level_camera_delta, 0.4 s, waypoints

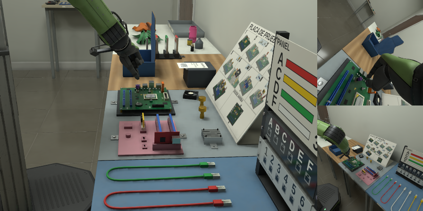R -69 386 1181, 42 90 6, 1 -7 100, 0, tips 15 37 123, 16 57 124, 6 43 72, -10 40 65. Base. Camera 1273, 1 39 92, 100 -2 0

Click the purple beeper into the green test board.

R500488508496515526505t500495502i500505502m500500500r500500501
